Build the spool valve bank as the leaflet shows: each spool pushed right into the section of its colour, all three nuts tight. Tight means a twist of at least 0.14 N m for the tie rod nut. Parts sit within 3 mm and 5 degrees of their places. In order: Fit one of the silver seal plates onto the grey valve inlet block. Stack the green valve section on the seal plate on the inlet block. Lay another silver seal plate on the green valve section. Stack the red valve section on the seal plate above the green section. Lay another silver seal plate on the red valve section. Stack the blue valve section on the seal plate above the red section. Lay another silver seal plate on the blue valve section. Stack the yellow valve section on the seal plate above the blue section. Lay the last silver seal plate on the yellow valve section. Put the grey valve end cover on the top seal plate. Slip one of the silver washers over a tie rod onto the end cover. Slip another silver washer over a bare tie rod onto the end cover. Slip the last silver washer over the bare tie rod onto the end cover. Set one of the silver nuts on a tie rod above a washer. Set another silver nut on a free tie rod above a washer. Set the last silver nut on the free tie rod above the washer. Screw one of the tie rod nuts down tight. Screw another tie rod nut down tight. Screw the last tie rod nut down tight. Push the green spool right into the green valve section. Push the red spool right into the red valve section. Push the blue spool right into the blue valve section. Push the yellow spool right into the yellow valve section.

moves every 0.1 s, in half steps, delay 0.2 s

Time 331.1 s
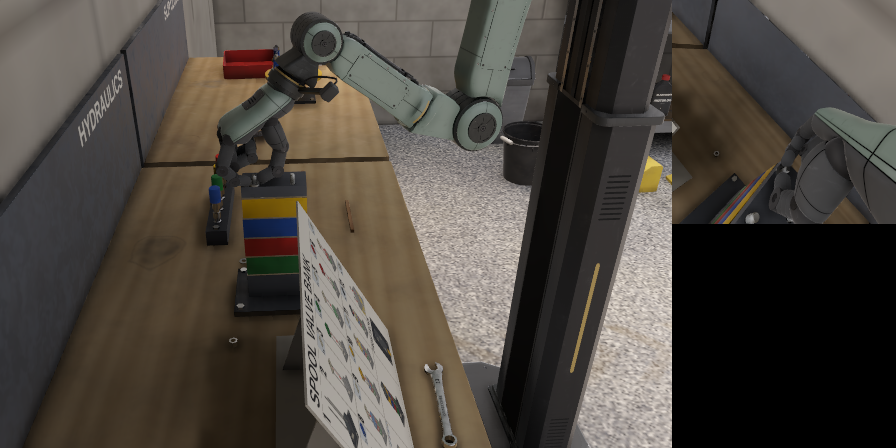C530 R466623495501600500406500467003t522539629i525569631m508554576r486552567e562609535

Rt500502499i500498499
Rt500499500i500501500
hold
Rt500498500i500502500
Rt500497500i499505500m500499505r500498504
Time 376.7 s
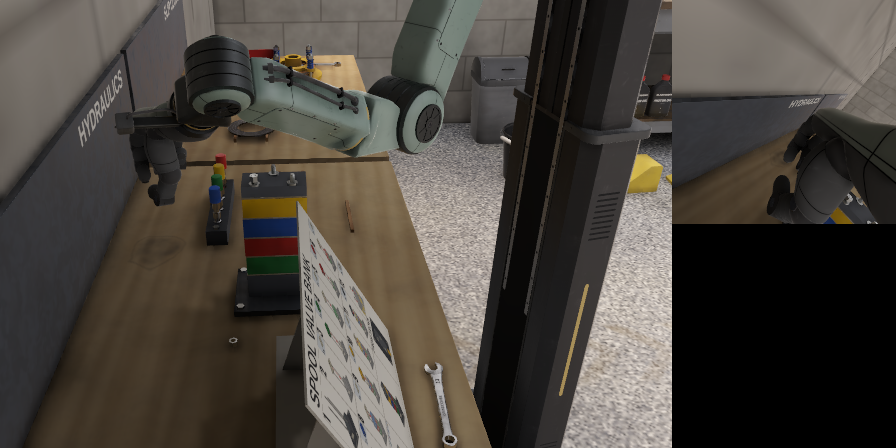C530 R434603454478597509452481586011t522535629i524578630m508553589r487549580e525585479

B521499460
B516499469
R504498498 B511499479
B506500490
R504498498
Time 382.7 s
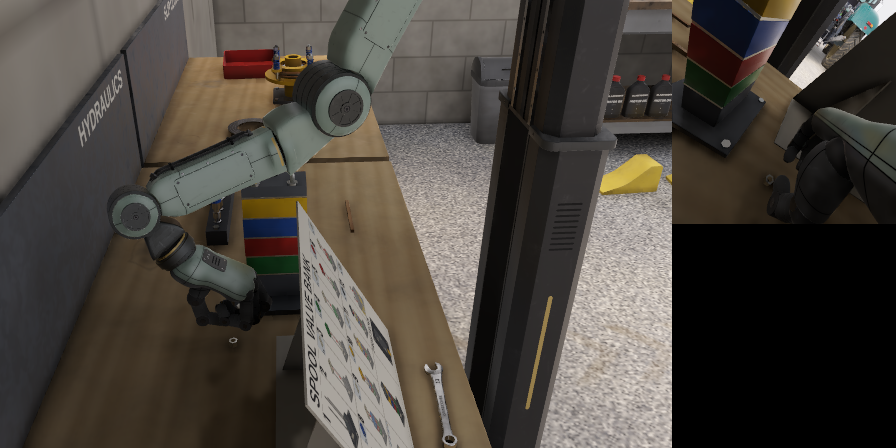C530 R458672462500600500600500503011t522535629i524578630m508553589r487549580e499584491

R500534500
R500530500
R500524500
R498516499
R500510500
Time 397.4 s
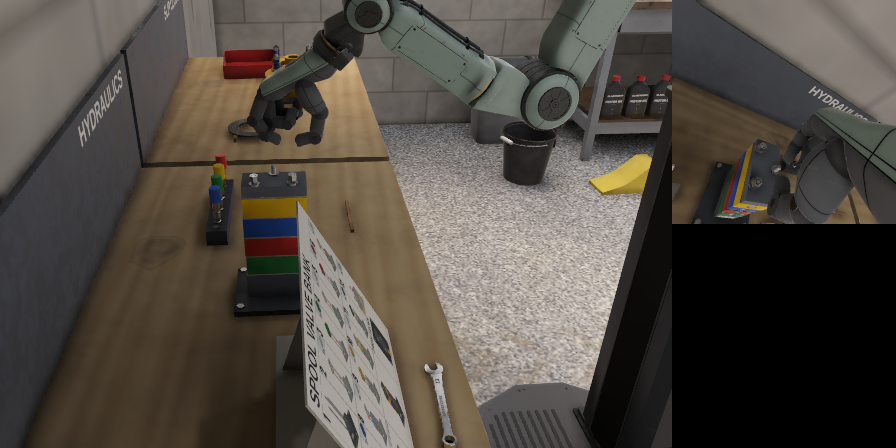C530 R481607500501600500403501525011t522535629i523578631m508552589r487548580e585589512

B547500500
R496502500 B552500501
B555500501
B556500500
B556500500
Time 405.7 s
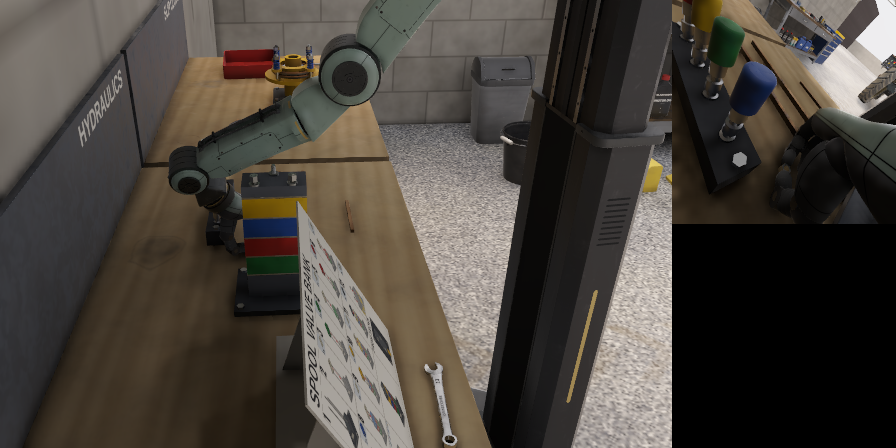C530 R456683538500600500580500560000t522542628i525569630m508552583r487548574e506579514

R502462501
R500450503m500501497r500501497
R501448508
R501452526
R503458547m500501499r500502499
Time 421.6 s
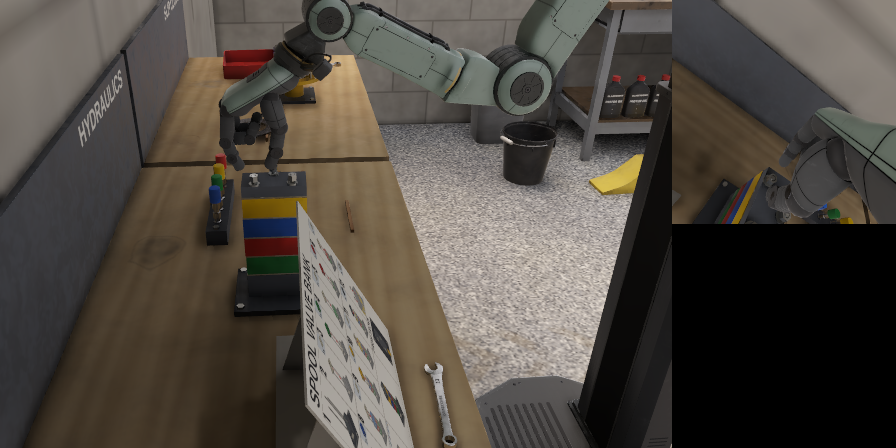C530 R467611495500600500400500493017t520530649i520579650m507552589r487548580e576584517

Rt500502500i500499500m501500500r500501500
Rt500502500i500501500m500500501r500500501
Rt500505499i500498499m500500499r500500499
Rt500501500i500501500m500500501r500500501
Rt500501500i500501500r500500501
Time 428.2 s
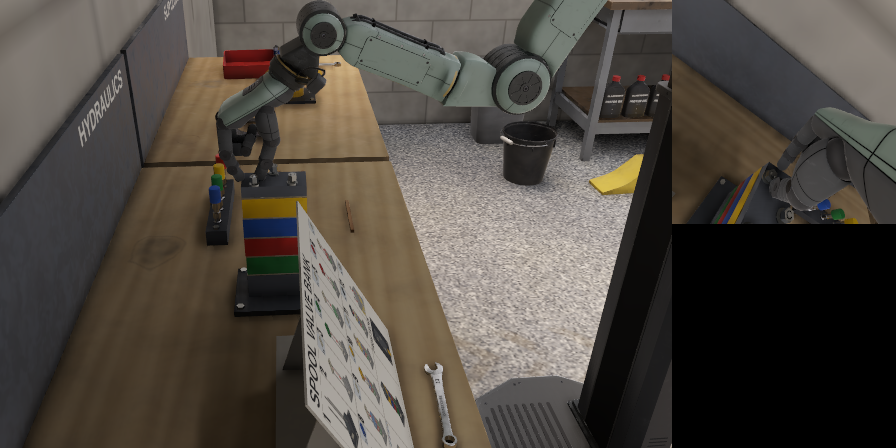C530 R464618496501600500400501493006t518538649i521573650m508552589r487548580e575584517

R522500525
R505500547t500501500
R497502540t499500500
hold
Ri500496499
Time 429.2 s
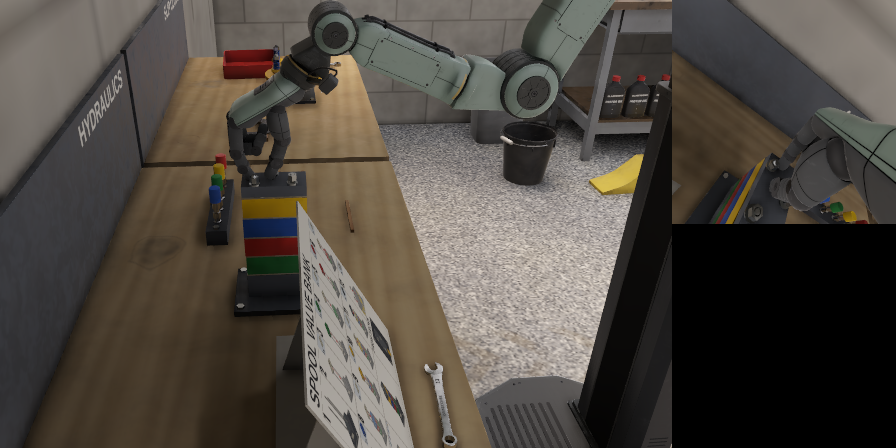C530 R469618498500600500400500493005t519539648i521574650m508552589r487548580e579586519

R471498483
R486500461i500501500
R508500458
R529498475t505504499
R530498508t504505499
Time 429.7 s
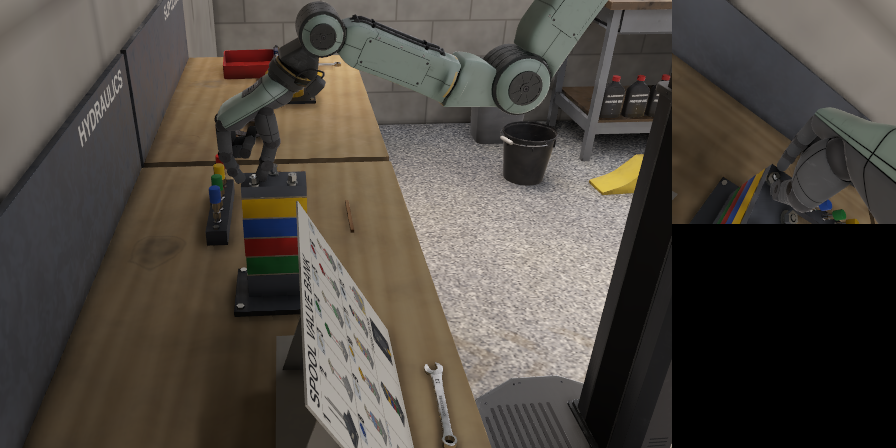C530 R464618495501600500400501493008t515535649i521572650m508552589r487548580e575584517

R514500539t501501500
R491500543
R473502530
R471500494i500496499
R486500461i500499500
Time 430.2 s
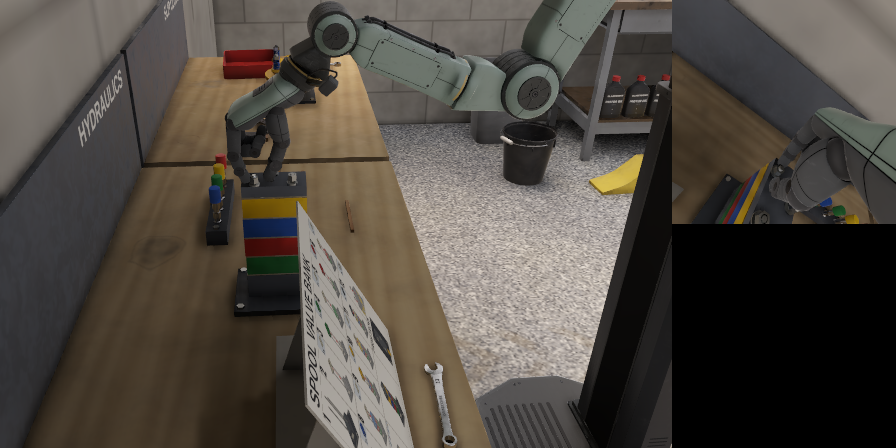C530 R468618497500600500400500492006t520539648i521576651m508552589r487548580e579586518

R510500455
R528498472
R528500507t503504499i500501500
R515500541t501501500
R492500544
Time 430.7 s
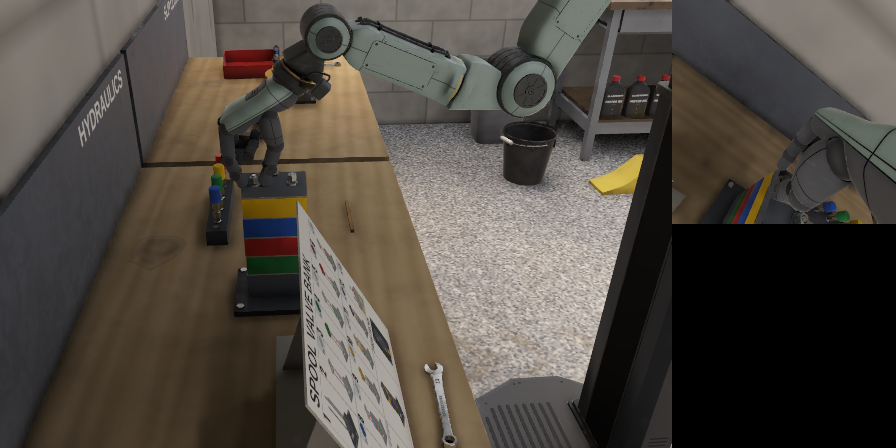C530 R467618492500600500400500493005t519538649i521573650m508552589r487548580e578585516

R471502529t499500500i499495499
R470500492
R487498460i500499500
R510500455
R529498475t505504500
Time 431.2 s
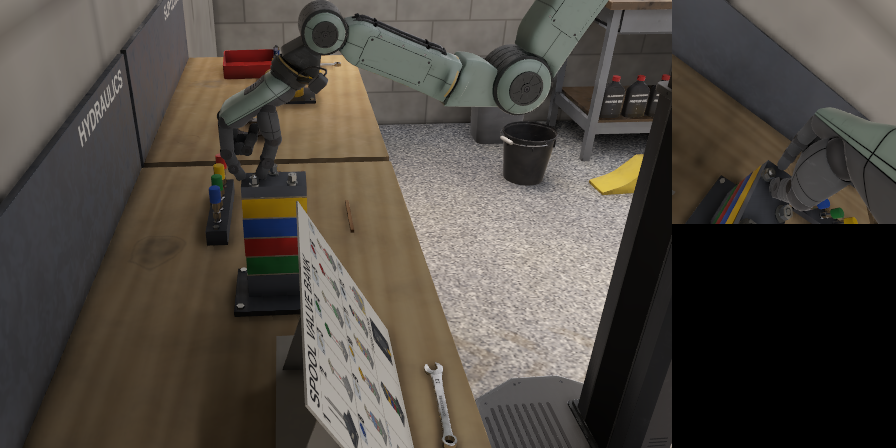C530 R465618498500600500400500493005t520539648i521574650m508552589r487548580e576584518

R529498510t504504500
R513500540t501501500
R491500543
R474504529
R472500493i500497499
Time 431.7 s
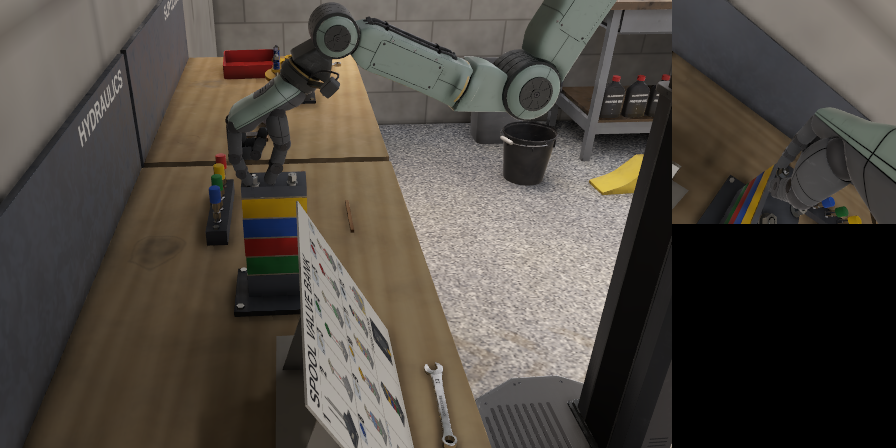C530 R469617494499600500400499492007t520539649i521578651m508552589r487548580e579586517

R487498460
R510500455
R528498472i500501500
R527498509t503504499
R513500540t501501500
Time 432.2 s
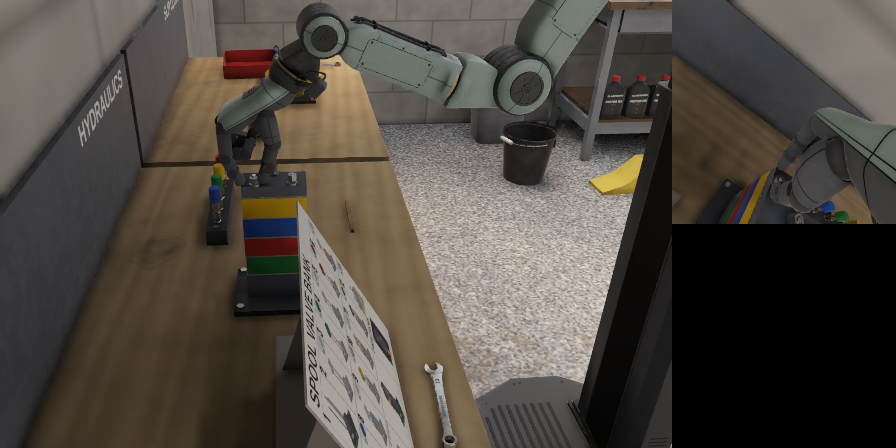C530 R466618493500600500400500493007t517536649i521573650m508552589r487548580e576584516

R491500543
R474504529i500495499
R472500493
R487498460i500499500
R509500457
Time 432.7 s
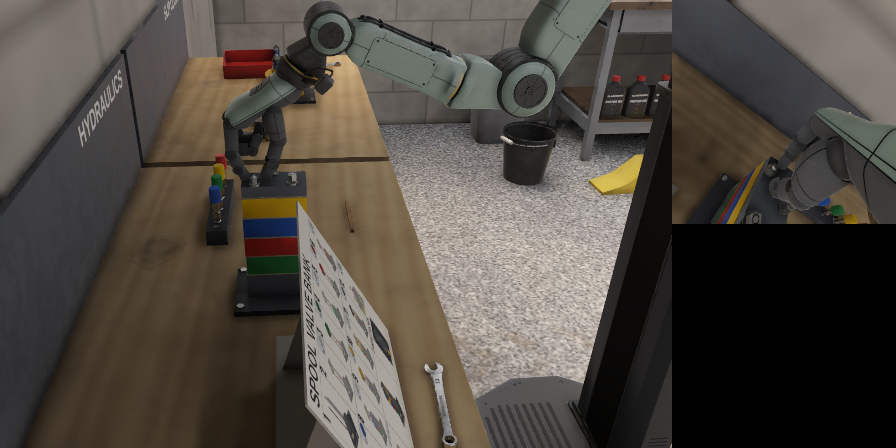C530 R467618498500600500400500493005t520539649i521575650m508552589r487548580e577585518

R527498474
R528500507
R514500539
R491500543
R473502530
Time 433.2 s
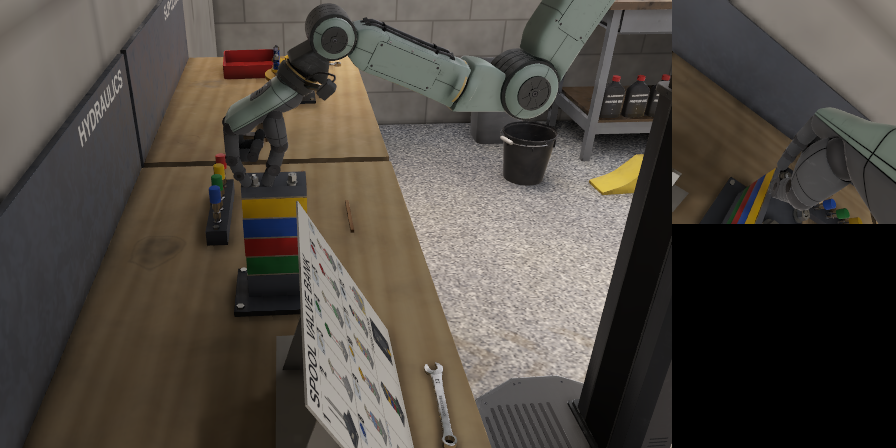C530 R468618492500600500400500493005t520539649i521573650m508552589r487548580e579586517

R474500494
R486498461
R509500457
R527498474
R528500507t502504499
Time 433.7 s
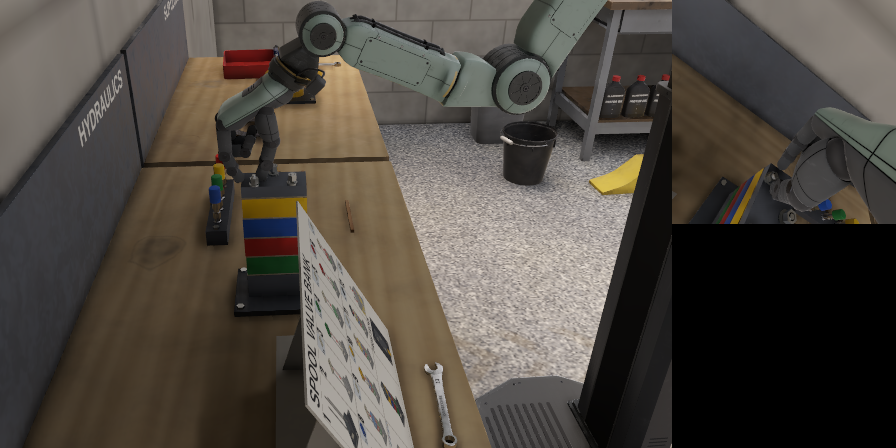C530 R465618495501600500400501493009t517535649i521573650m508552589r487548580e575584517

R513502540t500501500
R501500545
R502502529
Ri500495499
hold
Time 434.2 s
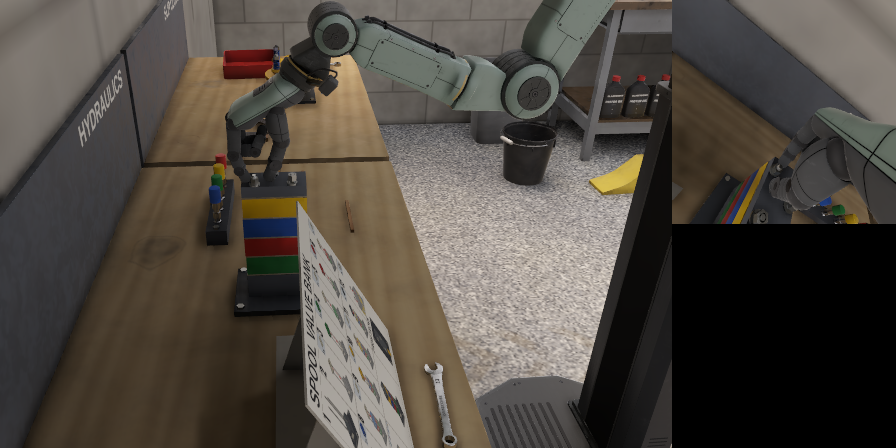C530 R468617496499600500400499493007t520539649i521578651m508552589r487548580e579586518

hold
hold
R491498488i500497500
R485496477
R489496479
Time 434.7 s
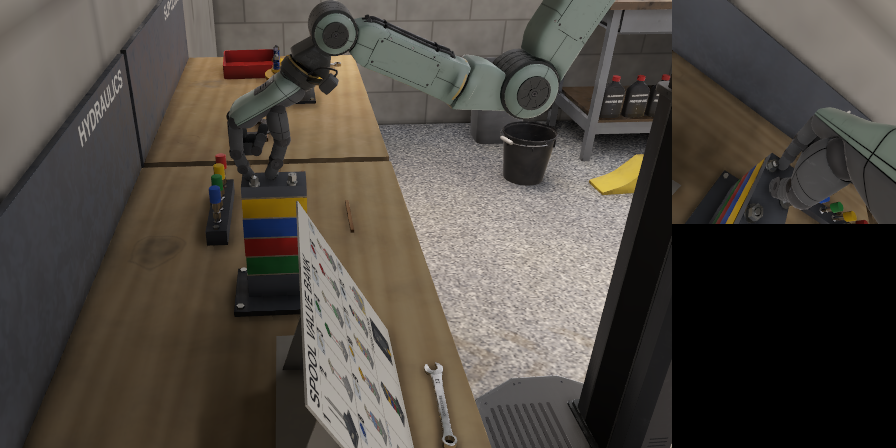C530 R469618498500600500400500493005t520539649i521574650m508552589r487548580e580586519

hold
Ri500499499
Ri500501500
Ri500502500
hold
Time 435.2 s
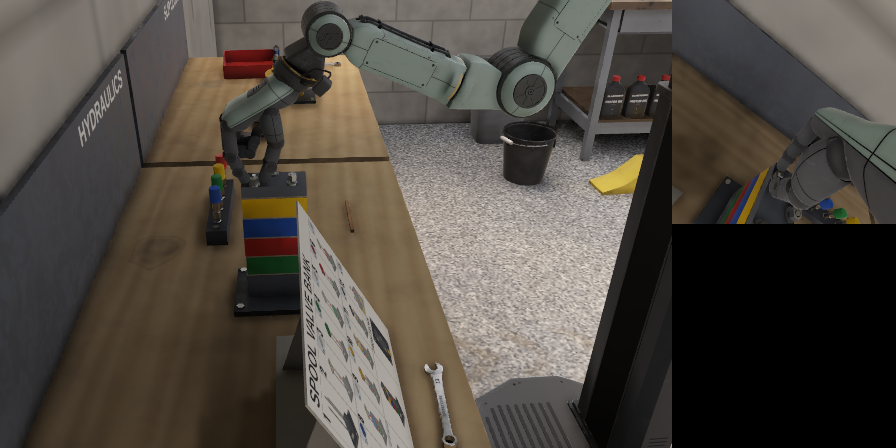C530 R467617495500600500400500493004t520539649i521571650m508552589r487548580e577585517

R500500500
hold
R499500502
hold
hold
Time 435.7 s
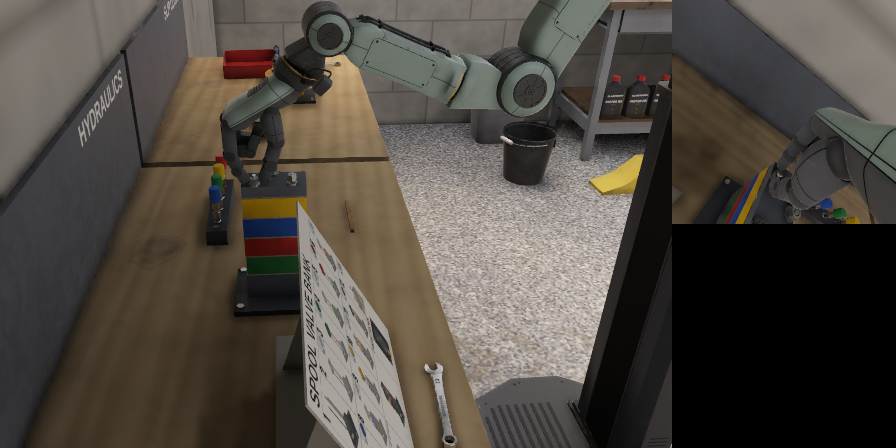C530 R467617495500600500400500493005t520539649i521573650m508552589r487548580e577585517

hold
R500500500500476500500t500497500i500503500
R500500500500452500500
R499502502500440500500
R499502502500436500500i499501500
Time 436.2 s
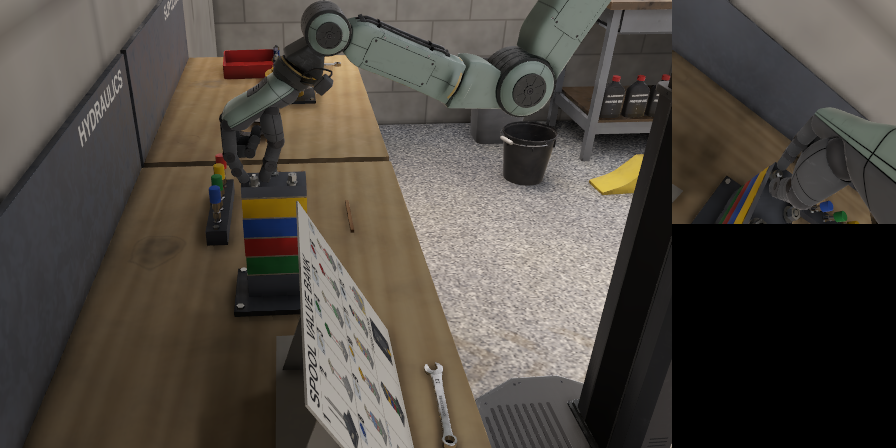C530 R467617495500600500400500490005t520539649i521573650m508552589r487548580e577585518

R499502502498432499500
R500502500498430499500
R498502499498432499500
R498502499498440499500
R500502500498452499500
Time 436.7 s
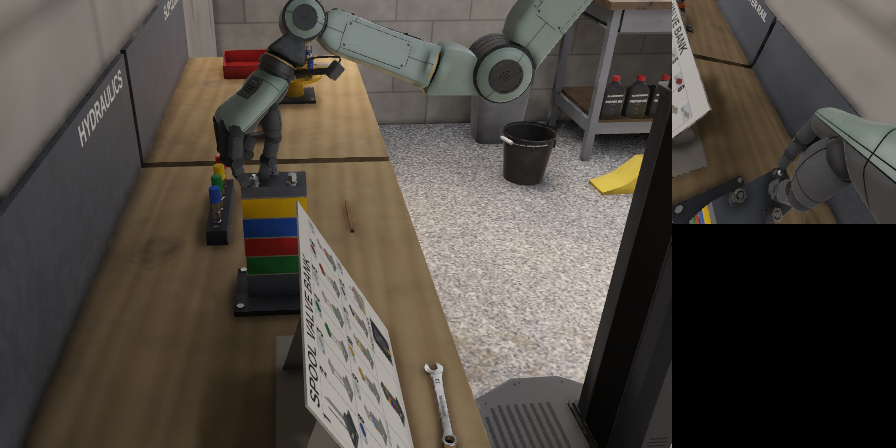C530 R467618495500600501428500430009t520536649i521576650m508552589r487548580e568580524

R500502500498474499500
hold
R500502500500500500500
Rt499500499
R500502500500498500500
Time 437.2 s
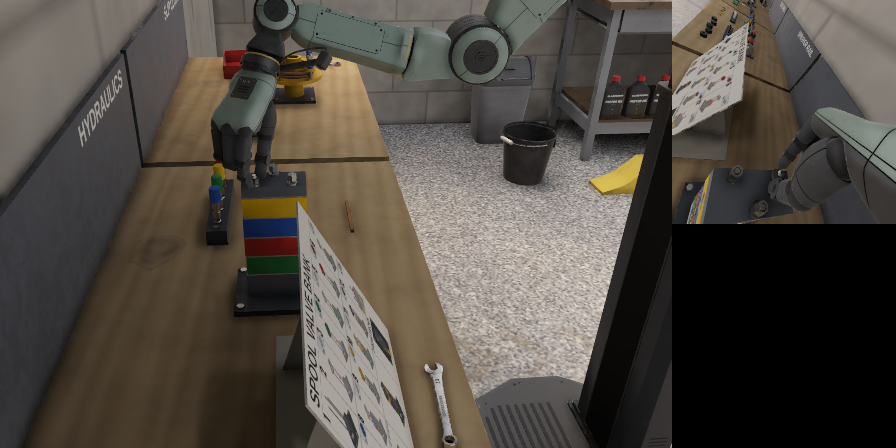C530 R466618495500600500457500410009t520537649i521576650m508552589r487548580e560574526

R500502500500486500500t499500500
R500502500500474500500t499500500
R498504499500470500500
R498504499500474500500
R498504499500486500500t498499500
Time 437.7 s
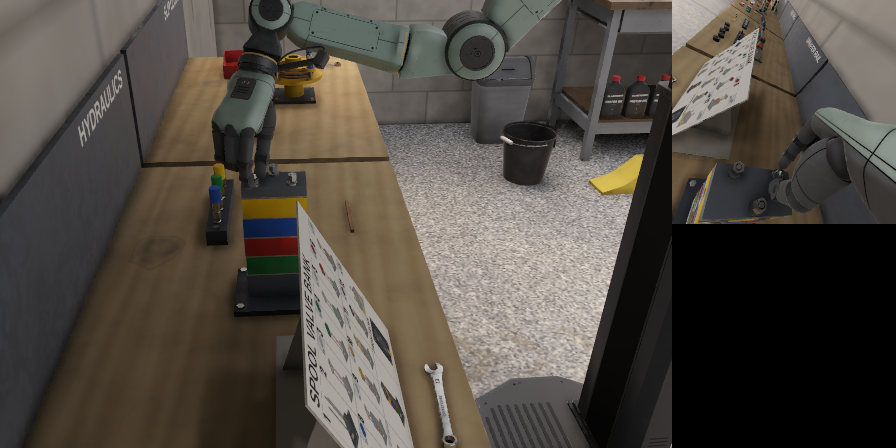C530 R467618495500600500466500406008t520537648i521576650m508552589r487548580e557571526

hold
Rt498499501
Rt498499501
R499504502t499500500i500498500
Rt499503500i500495500
R499506502t500505500i501495500
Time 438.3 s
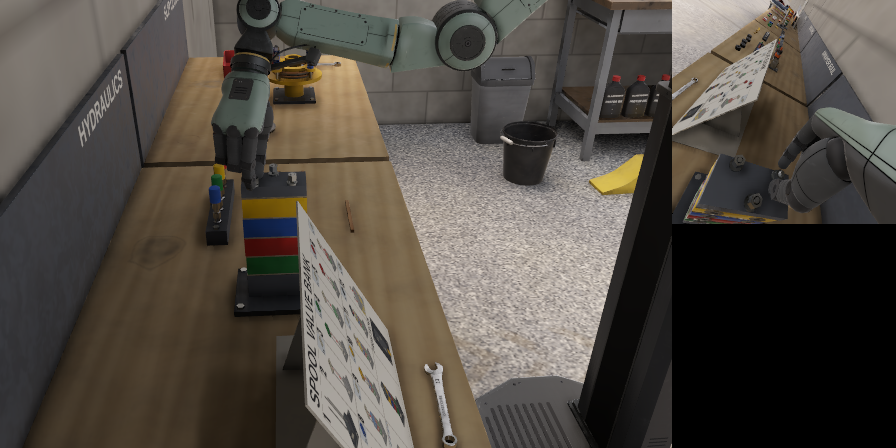C530 R466618495500600500478500402008t520537649i521576650m508552589r487548580e554568526

Ri501495500
Rt499505500i500499500
Rt499506500
Rt499506500
Rt499507499
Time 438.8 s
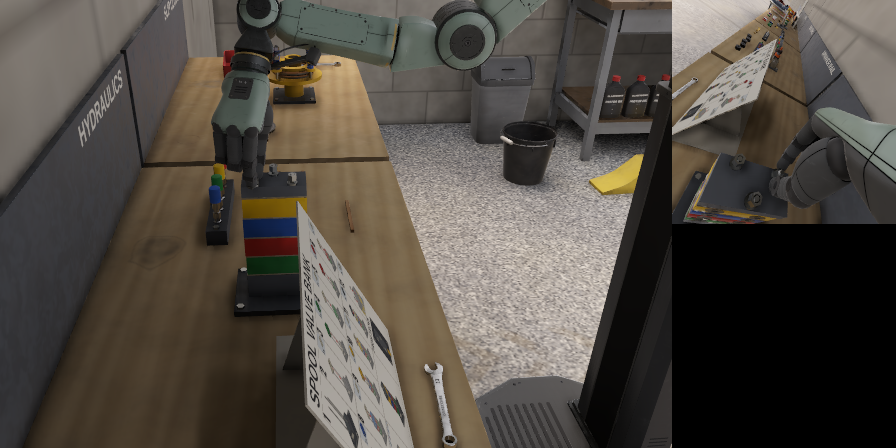C530 R466618495500600500478500402003t520541649i521572651m508552589r487548580e553568526

Rt501510497i502489497m500500499r500500499
R498508499497504501500t502524490i504474490m500500497r500500497
R499508497497518501500t504536482i507462481m500500496r500500496
R501506498498532499500t505539481i508462480m500500496r500500496
R500506500500536500500t506539481i508462480m500500496r500500496
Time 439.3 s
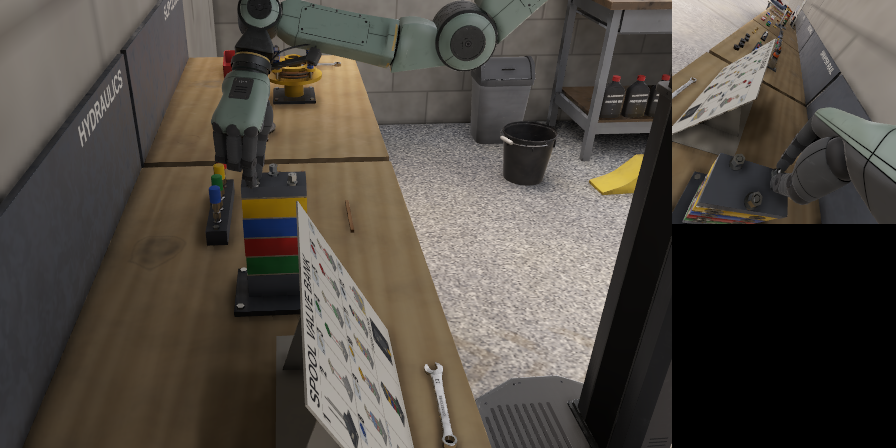C530 R466618495500600500477500403000t520544649i521571650m508552588r487548579e554568526

R498506499500536500500m500500496r500500497
R498506499500538500500m500500496r500500497
R497506501500538500500t510539481m500500496r500501497
R497506501499538502500
R497506501499538502500t513539481i507464481m500500497r500501497
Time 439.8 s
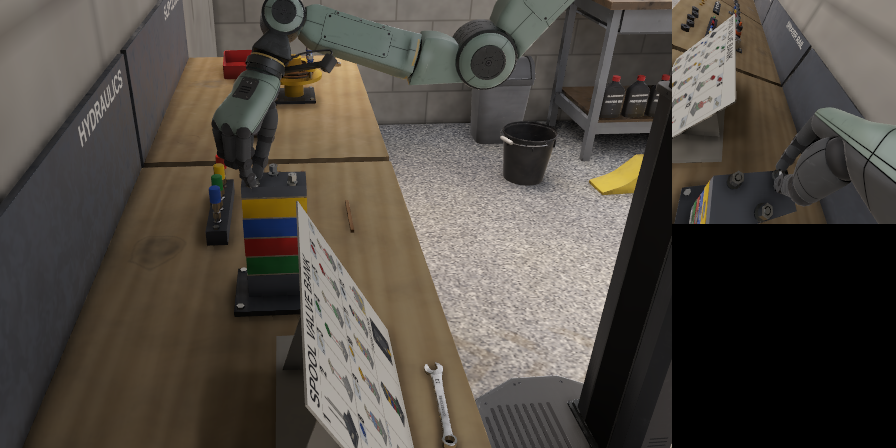C530 R467618495500600500445500417000t514545648i522569650m508553581r487548572e562576525

R498504503500538500500
R498504503500536500500t516539481m500501497r500501498
R496504502500528500500
R498504503500518500500t516539481r500502499
R498504503500514500500
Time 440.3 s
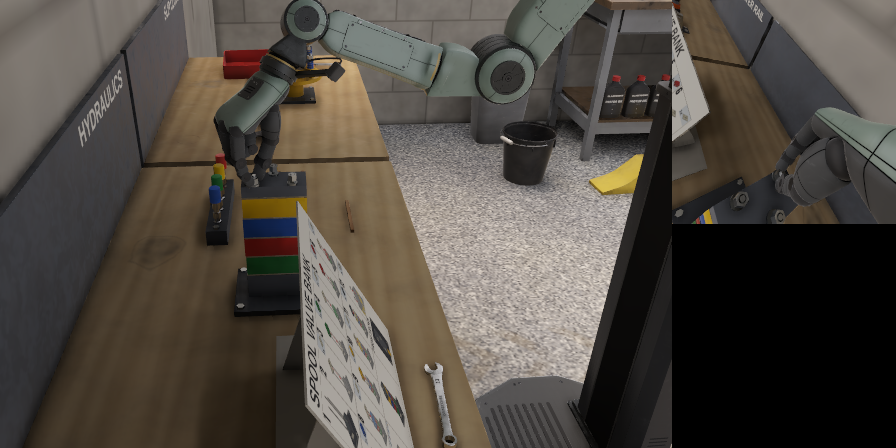C530 R467618495500600500422500437000t513545648i522568650m508553577r487550569e570581523

R498504503500514500500
R499504502500514500500t517539480
R499504502502516501500
R498504503500524500500
R499504502500532500500
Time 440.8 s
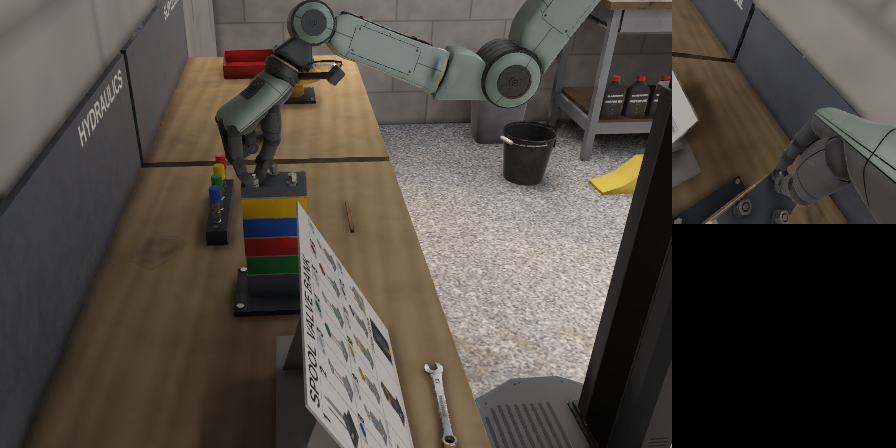C530 R467618495500600499414500450000t514545648i522568650m508554576r487552568e573583522

R499504502500526500500
R500500500500498500500
Rt517540480i507465482
hold
hold
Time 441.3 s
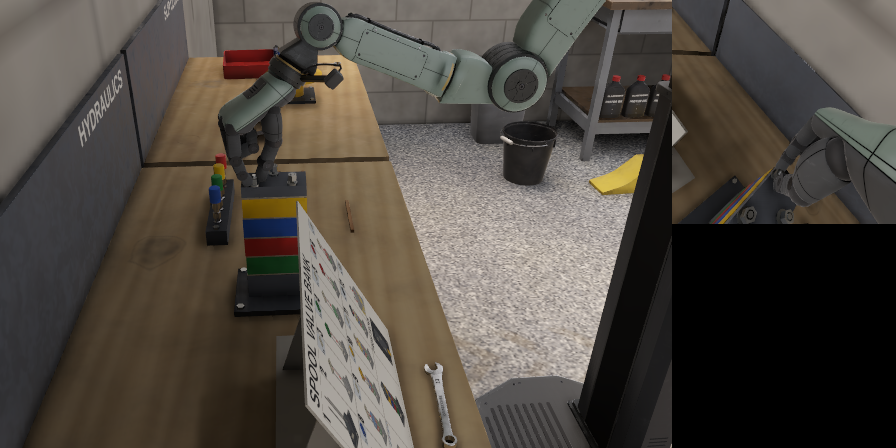C530 R467618495500600499408500460000t516544648i522568650m508554576r487552568e575584521

hold
Rt512536483i507468484
Rt505517494i502485494
Rt499500500i500501500
Rt500499500
R498502499
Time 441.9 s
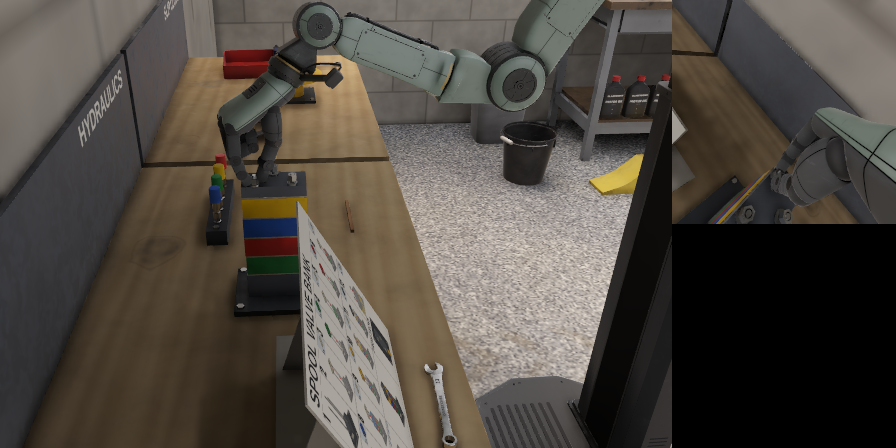C530 R467618495500600499408500460000t519543649i521569650m508554576r487552568e575584521

Rt501500500i500500499
R500502500t502499500i500501500
Rt502494500i499506500m500500502r500499502
Rt502493499i499507500r500498506
Rt502493500i499505500m500499508r500497508
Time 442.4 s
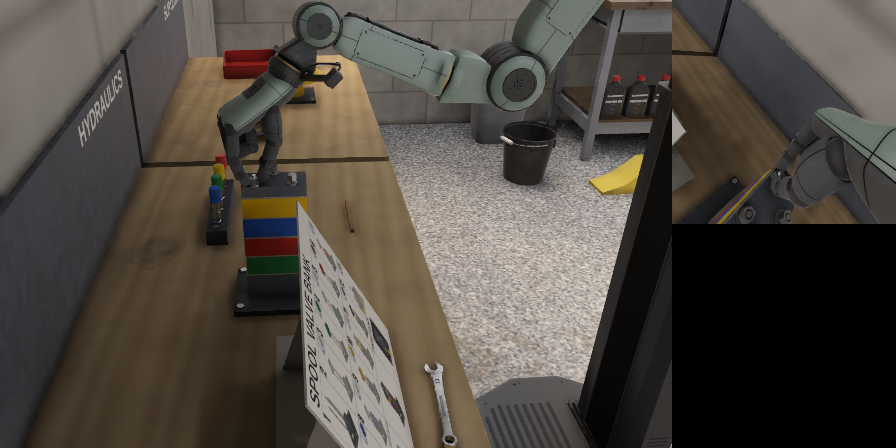C530 R466618495500600499408500460003t518541649i521572650m508554576r487552568e575584521

Ri500501500m500499505r500498508
Rt501501500i500499500m499499510r500499506
Rt501509498i501492498m499500505r500500502
Rt501516496i502486496m500501500r500500497
Rt501518495i502485495m500500496
